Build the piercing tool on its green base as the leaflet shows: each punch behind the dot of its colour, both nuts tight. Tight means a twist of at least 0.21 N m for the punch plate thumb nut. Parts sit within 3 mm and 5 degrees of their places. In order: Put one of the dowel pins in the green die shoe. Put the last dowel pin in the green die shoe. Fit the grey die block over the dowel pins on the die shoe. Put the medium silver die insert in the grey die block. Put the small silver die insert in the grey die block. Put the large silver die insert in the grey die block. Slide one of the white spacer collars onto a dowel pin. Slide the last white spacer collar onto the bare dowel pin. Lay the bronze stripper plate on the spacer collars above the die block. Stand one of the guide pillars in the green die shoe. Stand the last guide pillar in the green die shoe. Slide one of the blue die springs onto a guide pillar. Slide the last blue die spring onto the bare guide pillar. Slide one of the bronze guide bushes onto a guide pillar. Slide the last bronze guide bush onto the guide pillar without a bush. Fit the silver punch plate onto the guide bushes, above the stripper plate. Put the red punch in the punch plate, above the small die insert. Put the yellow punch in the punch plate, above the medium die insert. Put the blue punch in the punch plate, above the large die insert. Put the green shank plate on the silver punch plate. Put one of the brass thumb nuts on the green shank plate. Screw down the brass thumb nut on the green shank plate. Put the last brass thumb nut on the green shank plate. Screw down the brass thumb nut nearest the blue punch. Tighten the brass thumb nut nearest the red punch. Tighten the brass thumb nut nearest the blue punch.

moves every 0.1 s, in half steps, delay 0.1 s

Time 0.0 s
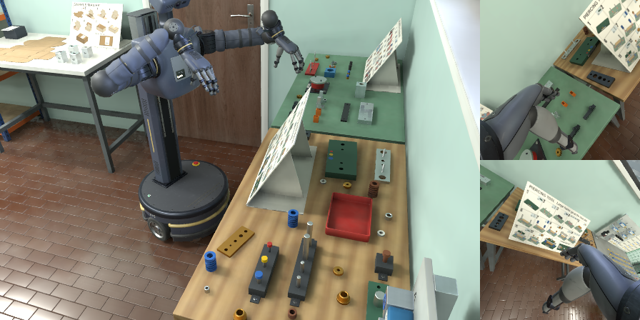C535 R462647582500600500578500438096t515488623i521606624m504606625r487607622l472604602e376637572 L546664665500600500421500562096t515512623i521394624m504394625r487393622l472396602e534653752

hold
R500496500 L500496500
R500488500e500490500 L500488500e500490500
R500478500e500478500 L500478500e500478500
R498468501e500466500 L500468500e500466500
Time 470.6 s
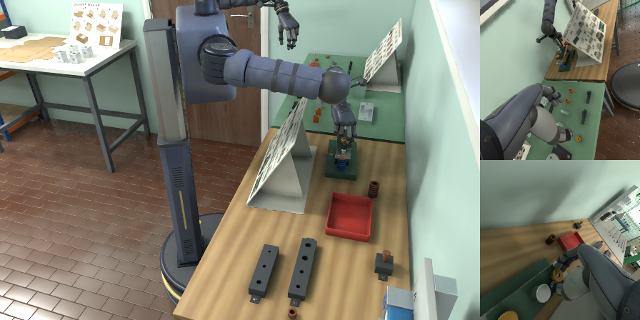C535 R587686547500600500521500402026t514525624i524566625m506566625r490541556l478541551e560615500 L547646691500600500455500589057t515489624i524418625m506417626r490460566l479460559e462604719

R499500498500476500500t501501500r500499504l500499503e499484490
R502500499500432500500m500501500
R502500499500402500500m500501500r500498503
R499500498500394500500r500500502l500500502e476468439
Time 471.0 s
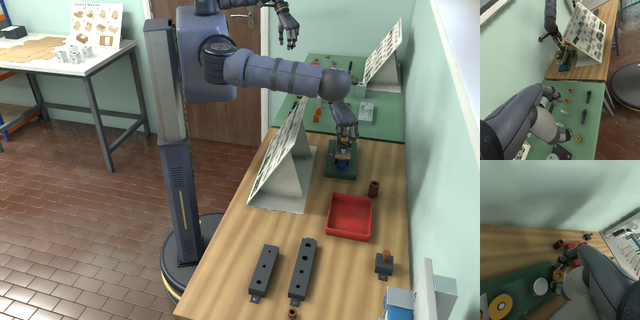C535 R588686548500600500552500415027t515525624i524567625m506567625r490540560l478540554e559612497 L547646691500600500455500589057t515489624i524418625m506417626r490460566l479460559e462604719

R499500498500394500500r500500502
R500500500502392499500e460468423
R500500500502392499500t499502500r500500502l500500501
R500498500500392500500e448470425
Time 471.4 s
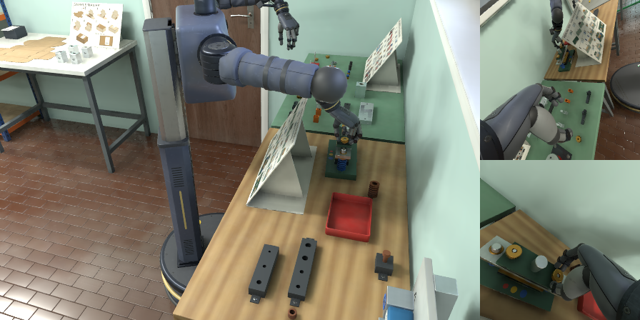C535 R587687548499600500598500480028t516525624i524567625m506567625r490540562l478541555e553605482 L547646691500600500455500589057t515489624i524418625m506417626r490460566l479460559e461604719

R499498498502416499500
R499498498502460499500t499502500
R500500500502490499500t499502500l501499501
hold
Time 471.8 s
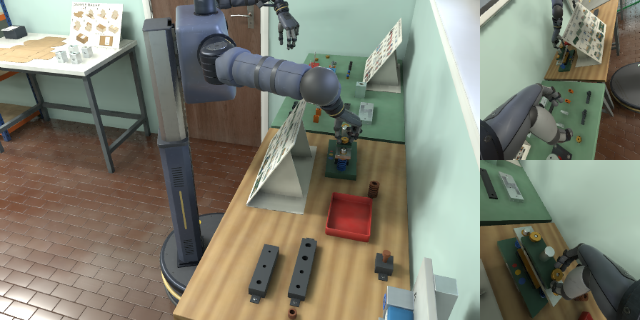C535 R587686547500600499596500528026t515526625i524567625m506568625r490540563l478540556e545601471 L547646691500600500455500589057t515489624i524418625m506417626r490460566l479460559e462603719

R503500501t500501500i500496500m500495500r500500503l501499504
Rt501501500
Ri500495500m500495500
Rt501506499i500500499m500500499
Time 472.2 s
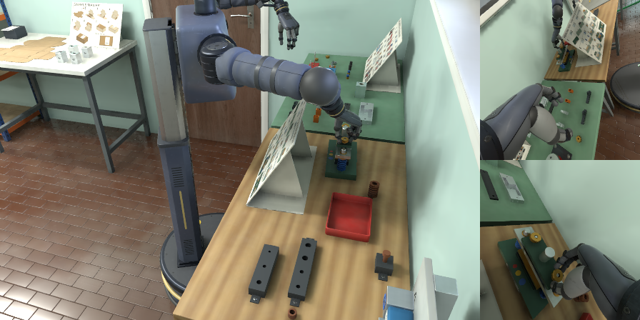C535 R587686548500600500596500528023t514525625i524564625m506564626r490540566l479539560e545601471 L547646691500600500455500589057t515489624i524418625m506417626r490460566l479460559e462603719

R500500500t501513497i499498499m500497498r500501498l500500498
Rt502519495i499495498m500495497r500500497
R500500500500524500500i499494498m500494497l501500497
R502500499500568500500t502518495i499493498m500493497r500500497l501501497e532516540
R504500499500598500500r500500497
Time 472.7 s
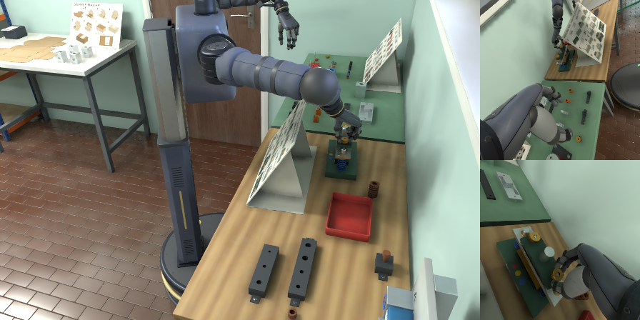C535 R587686548500600500598500521020t515528624i524564625m506563625r490540564l479539558e545602472 L547646691500600500455500589057t515489624i524418625m506417626r490460566l479460559e462604719

R502500499498608501500r500500497l500500498e551526578
R502498499498608501500r500500497l500500498
R502500499497608499500l500500498e539530582
R501500497497610499500r500501497l500501498
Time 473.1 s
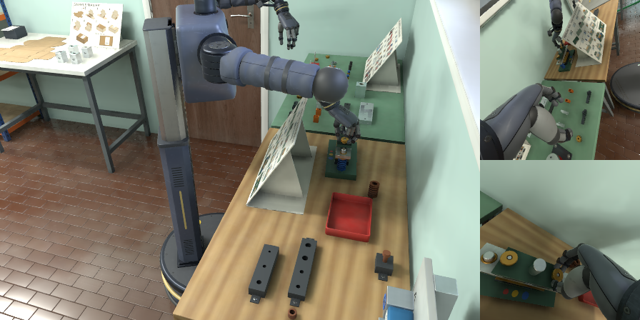C535 R587686548499600501589501455020t514528624i524563625m506563624r490540561l479540555e555608487 L547646691500600500455500589057t515489624i524418625m506417626r490460566l479460559e461603719

R501498497498610501500e522532560
R499498498498584501500t502509498i499497499m500497499r500500499
R499498498498540501500t501500500i500501500m500499500r500499501l500499501
Rt500498500i500501500m500501500
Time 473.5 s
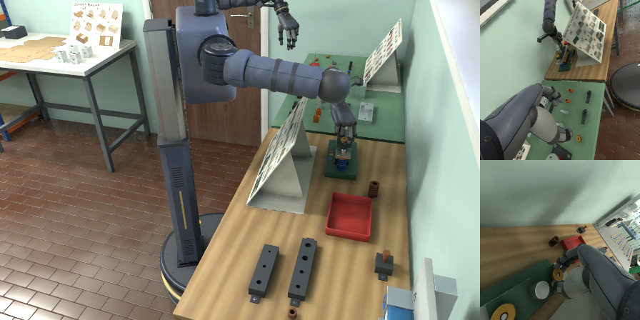C535 R587686548500600500525500403020t513528624i524563625m507564624r490541558l479541553e560614500 L547646691500600500455500589057t515489624i524418625m506417626r490460566l479460559e461604719

Rt500498500i500502500m500502500r500500501
hold
hold
R503500501500476500500
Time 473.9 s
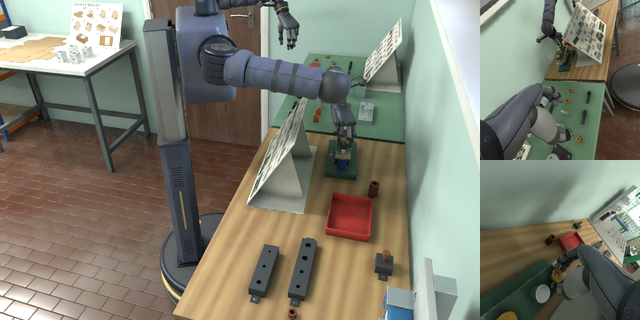C535 R587686547500600500521500402026t513525625i524565625m507566625r491540559l478540554e560615500 L547646691500600500455500589057t515489624i524418625m506417626r490460566l479460559e462604719

R502500499500432500500
R499500498500402500500e484466451
R497500499502394499500
R500500500503392501500e467464426
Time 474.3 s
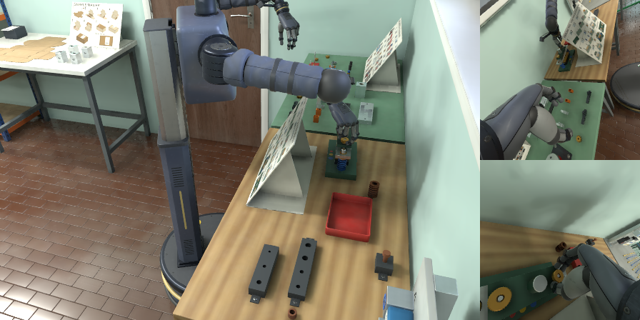C535 R588686547500600499560499420026t514525625i524566625m507566625r491540559l478540554e558611494 L548646691500600500455500589057t515489624i524418625m506417626r490460566l479460559e462604719

R500502500501392502500
R500498500500392500500i500499500e450472419
R500498500502392499500
R498498501502416499500e460476448
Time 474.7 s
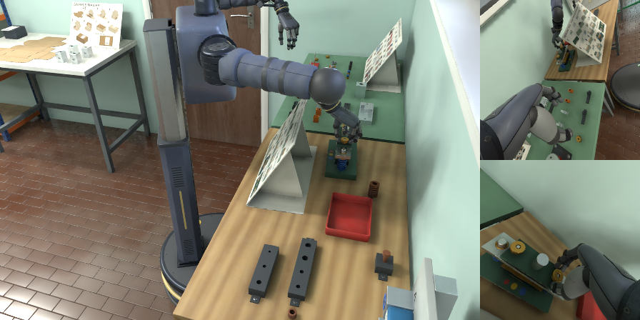C535 R587687548499600499598501479026t514525625i524566625m507566625r491540559l478540554e550604478 L547646691500600500455500589057t515489624i524418625m506417626r490460566l479460559e462604719

R499498498501460497500t500501499
R502498499502490499500
hold
Rt501504501i500497501m500496501r499500507l500499506
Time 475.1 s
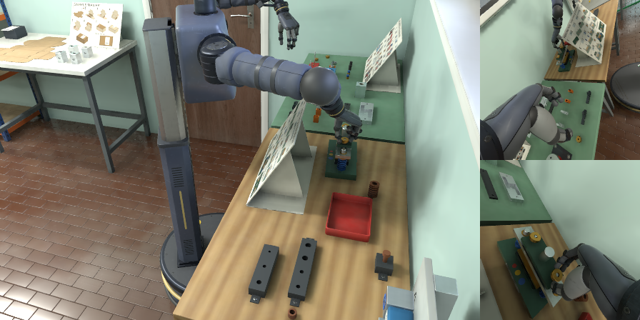C535 R587686547500600499596500528025t514525624i524565625m507566625r491540559l478540554e545601471 L547646691500600500455500589057t515489624i524418625m506417626r490460566l479460559e461603719

R500500500t502499501
Rt502501500i500501500m499500500
Rt502507498i500499499m500499498r500501501l501501500
Rt501514496i499496498m500496497r500500497l501501497
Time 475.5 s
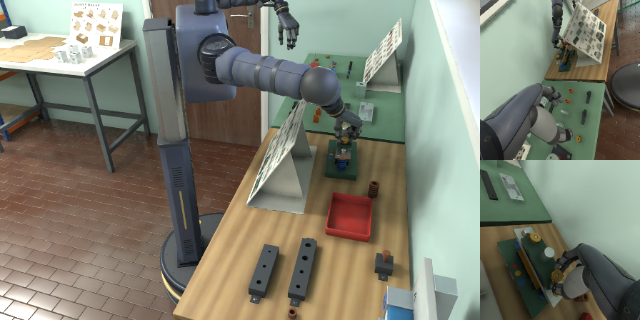C535 R587686548500600500596500527024t515525625i524564626m506564626r490540566l478539559e545601471 L547646691500600500455500589057t515489624i524418625m506417626r490460566l479460559e461603719

Rt501517495i499493498m500494497
R500500500500524500500i499494498r500500497
R502500499500568500500t502516496i499493498m499493498r500500497l501500498
R502500499500598500500l501500498e549522566
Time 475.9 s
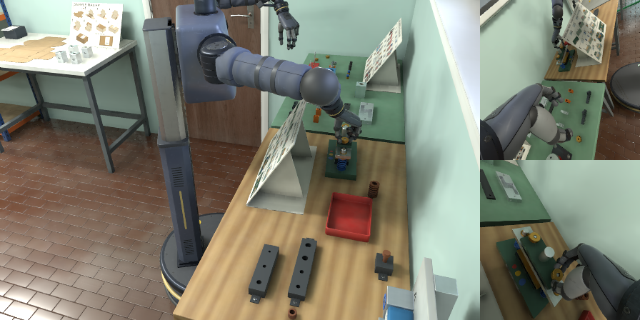C535 R587686548500600500598500520020t515528624i524563625m506563624r490540563l479540557e545602472 L547646691500600500455500589057t515489624i524418625m506417626r490460566l479460559e461603719

R502500499498606501500r500500497l500500498
R502498499498608501500m500494498r500501497l500500498
R501500497498608501500e538530578
R499500498498608501500r500501497l500501498
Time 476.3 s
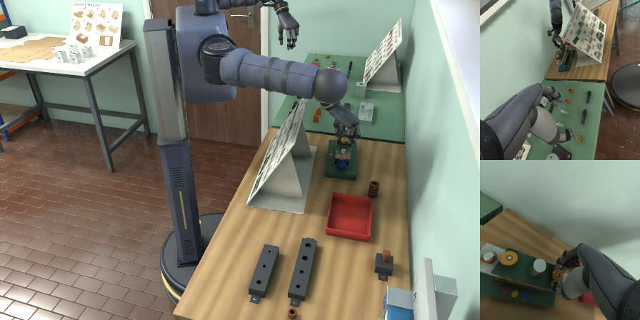C535 R587686548500600501584501446020t514528624i523563625m506563624r490540559l479540554e555608486 L547646691500600500455500589057t515489624i524418625m506417626r490460566l479460559e462604719

R499500498498608501500
R500500500498584501500t501508498i500497499m500497499r500500499e513528546
R500498500498540501500t500499500i500499500m500499500r500500501l500499501
Rt500498500i500501500m500501500
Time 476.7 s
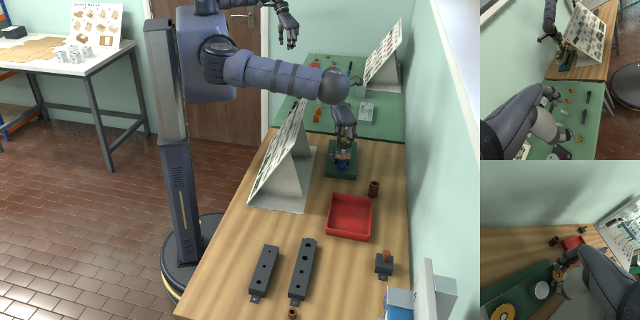C535 R587686548500600500526500403020t514528624i524563625m506563625r490541557l478541552e560615499 L548646691500600500455500589057t515489624i524418625m506417626r490460566l479460559e462604719

R499500498500502500500t501498500i500502500m500502500r500500501
hold
hold
R500500500500476500500
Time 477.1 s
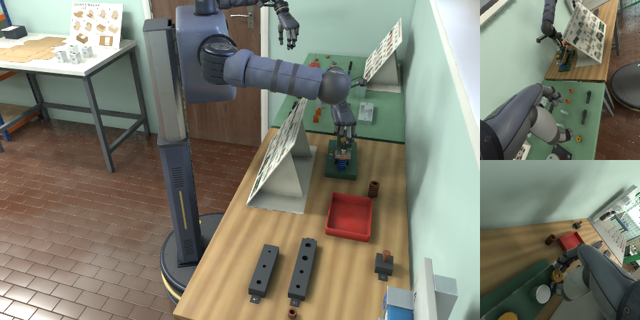C535 R587686547500600500521500402025t514525624i524565625m506565625r490541558l478540553e560615500 L547646691500600500455500589057t515489624i524418625m506417626r490460566l479460559e462604719

R502500499500432500500e492476469
R502500499500402500500t500501500i500502500m500502500r500500502l501500502
R499498498500392500500e476460434
R497500499500392500500m500501500
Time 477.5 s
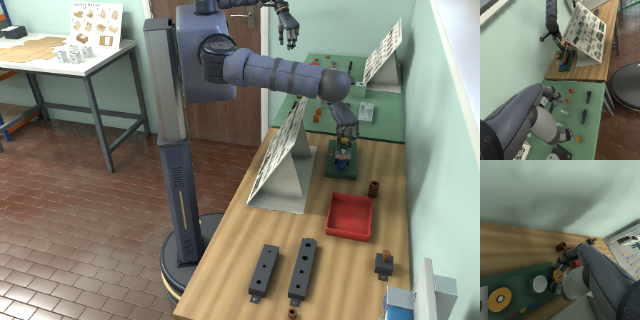C535 R588686548500600500560500420026t515524624i524565625m506566625r490541559l478539554e558611494 L547646691500600500455500589057t515489624i524418625m506417626r490460566l479460559e462603719

R500500500503392501500t500502500r500500502l500500501
R500500500503392501500e450474418
R500498500502392499500
R500498500501416497500e460474450
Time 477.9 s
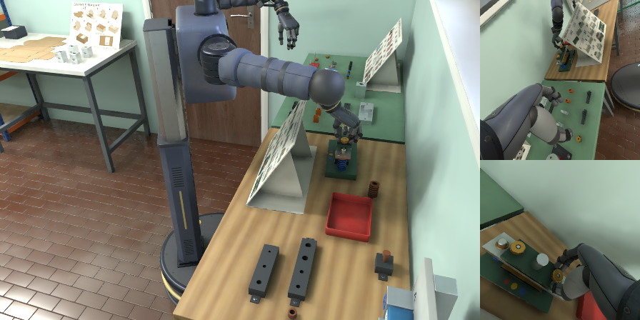C535 R587686548499600500599501490027t515525624i524567625m506567625r490541561l478539555e550605477 L547646691500600500455500589057t515489624i524418625m506417626r490460566l479460559e462604719

R499498498501460497500
hold
R503500501
Rt500502500i500497500m500496500r500499504l501500504
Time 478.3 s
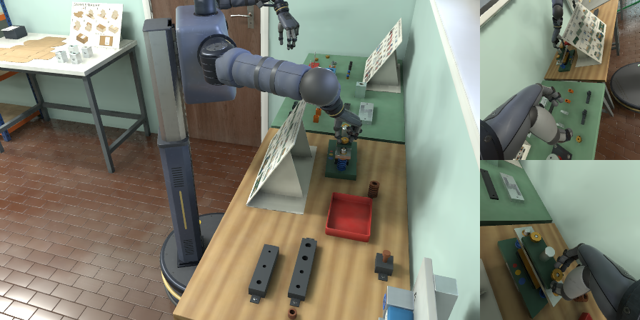C535 R587686548500600500596500528026t515526624i524567625m506567625r490541562l478539556e544601471 L547646691500600500455500589057t515489624i524418625m506417626r490460566l479460559e462604719

Rt501500500
Ri500497500m500496500l500500503
Rt500502500i500501500m500501500
Rt501508499i499499500m500498499r500501500l500500499
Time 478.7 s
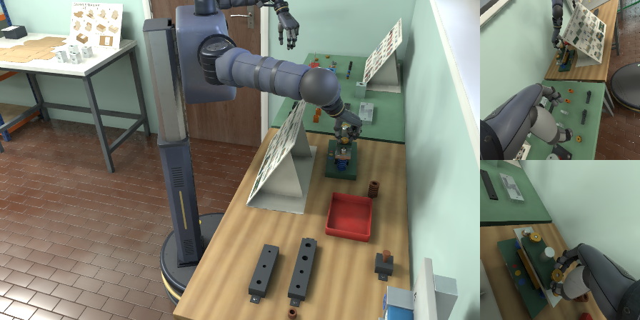C535 R587686548500600500596500528024t515525624i524564625m506563625r490540566l479539559e544601471 L547646691500600500455500589057t515489624i524418625m506417626r490460566l479460559e462604719

Rt501515497i499496499m500495498r500500497l500500497
Rt502519495i499493498m500493497l501500497
Rr500500497
R502500499500524500500i499493498m500492497r500500497l501501498
R502500499500568500500l501501498
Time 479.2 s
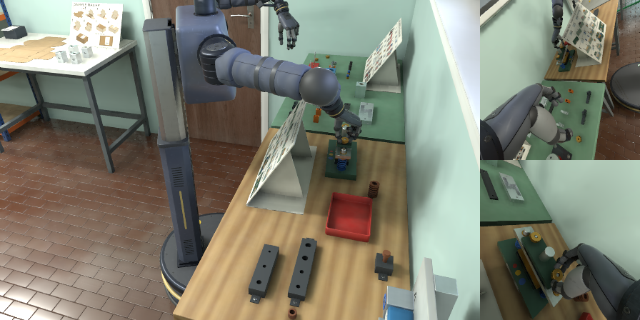C535 R587686548500600500596500528020t515528624i524563625m506563624r490540563l479539557e544601471 L547646691500600500455500589057t515489624i524418625m506417626r490460566l479460559e462604719

R502500499500598500500r500500497l500500498e548522564
R502500499500608500500r500500497l500500498
R502500499498610501500
R500500500498608501500t502518495r500501498l500501498e539534580
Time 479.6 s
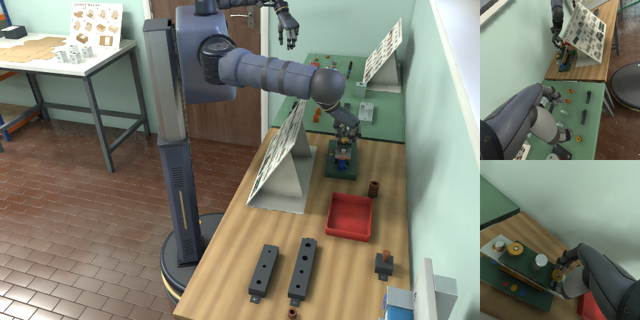C535 R587686547500600501597500475020t515528624i524563625m506562624r491540560l479540554e553606482 L547646691500600500455500589057t515489624i524418625m506417626r490460566l479460559e462604719

R500500500498608501500
R500500500498610501500e523528564
R500500500498584501500r499501499l500501499e516512549
R500500500498540501500
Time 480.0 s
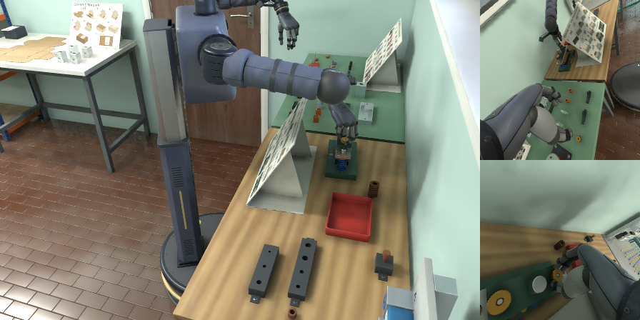C535 R587686547500600500538500408020t514528624i524563625m506562625r491541558l479541552e559614497 L547646691500600500455500589057t515489624i524418625m506417626r490460566l479460559e462604719

hold
R499500498500502500500r500501499
hold
hold
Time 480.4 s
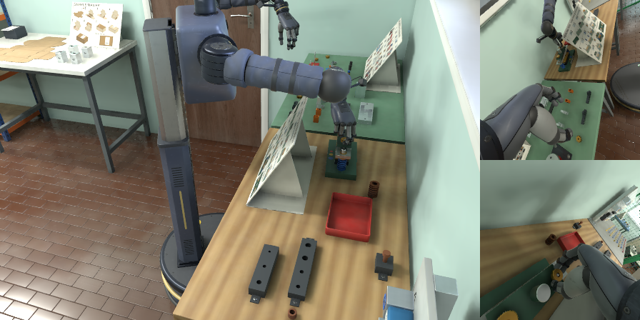C535 R587686547500600500521500402020t514528624i524563625m506563625r490542557l478542551e560614500 L547646691500600500455500589057t515489624i524418625m506417626r490460566l479460559e462604719

Rt502509498i499497499m500496499
Rt500499500i500499500m500499500
Rt500498500i500501500m500501500
Rt500498500i500503500m500503500
Rt500498500
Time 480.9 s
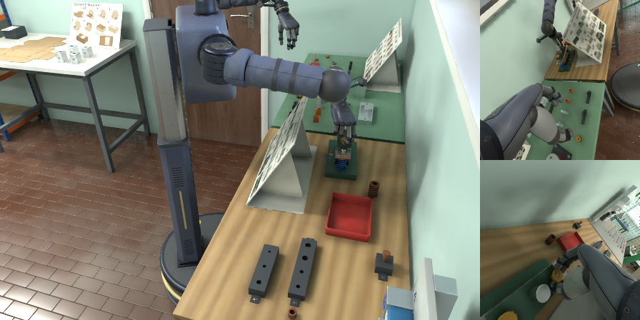C535 R587686547500600500521500402023t514525625i524564625m506564625r490542556l478542551e560614500 L547646691500600500455500589057t515489624i524418625m506417626r490460566l479460559e462604719

hold
hold
Rt501500500m500502500r500499504l500498502
Rt501501500i500501500l501497503
Rm500502500r500497505l500498505
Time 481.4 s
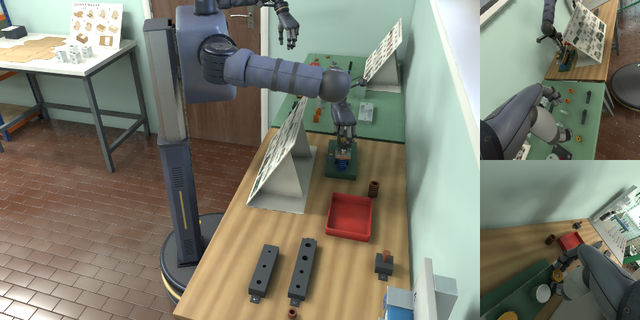C535 R587686547500600500521500402028t514524625i524567625m506567625r490541558l478541552e560614500 L547646691500600500455500589057t515489624i524418625m506417626r490460566l479460559e462604719

R500500500500476500500t500501500r500499505l500499504
R500500500500432500500r500500504l500500503e492478469
R500498500502402499500r500501503
R498498501502394499500r500500502l501500502e476460434
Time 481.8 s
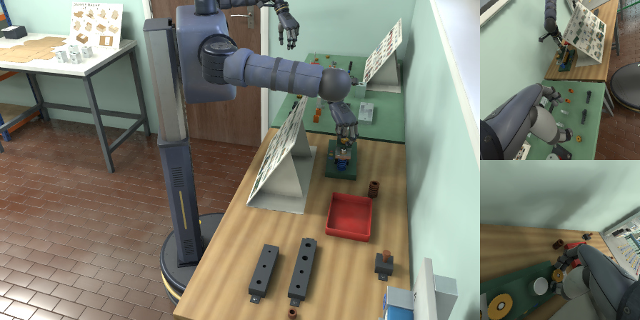C535 R587686548500600500552500415028t515525625i524567625m506568625r490540564l478539557e559612497 L548646691500600500455500589057t515489624i524418625m506417626r490460566l479460559e462604719

R500500500500392500500
R500500500500392500500r500500501
R500500500500392500500e450474419
R500498500500392500500
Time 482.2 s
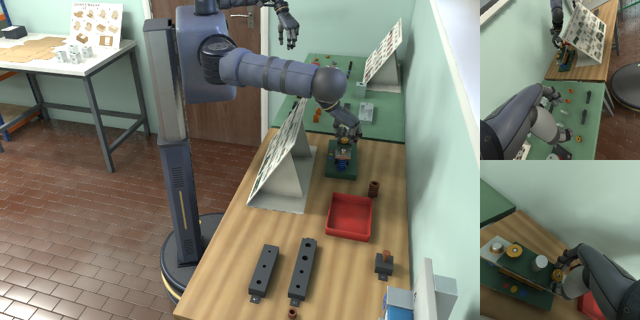C535 R587686548500600499595500470028t515525625i524567625m506568625r490540565l479539559e553605482 L547646691500600500455500589057t515489624i524418625m506417626r490460566l479460559e462604719

R498498501502418499500e460476448
R500498500504460499500
Rl500500501
hold
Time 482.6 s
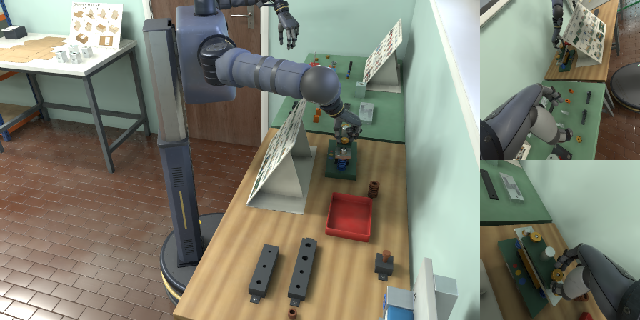C535 R587686548500600500596500528028t515525625i524567625m506568625r490540566l479539559e545600472 L547646691500600500455500589057t515489624i524418625m506417626r490460566l479460559e462604719

Rt500506500i500497501m500495500
hold
Rt500501500i500496500m500495500
Rt501505498i500499499m500499499
